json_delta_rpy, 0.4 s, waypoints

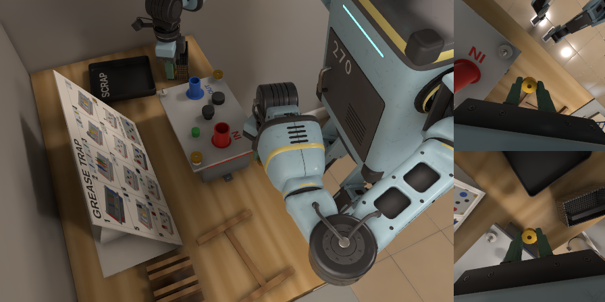R 473 -288 980, 0 0 -100, -34 -94 0, 27. L 308 74 979, -1 0 -100, -60 80 0, 29. Base. Camera 559 524 1705, -19 -55 -81, -96 26 5

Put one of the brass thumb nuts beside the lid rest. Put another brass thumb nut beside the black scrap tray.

{"right": {"position": {"x": -9.0, "y": -20.4, "z": -73.0}, "rotation": {"roll": 0.0, "pitch": 0.2, "yaw": -46.1}, "grip": 0.20}, "left": {"position": {"x": 3.6, "y": 32.5, "z": -70.8}, "rotation": {"roll": -0.1, "pitch": -0.1, "yaw": -20.8}, "grip": 0.21}, "base": {"forward": -0.1, "left": -0.2, "turn_left": 0.0}}
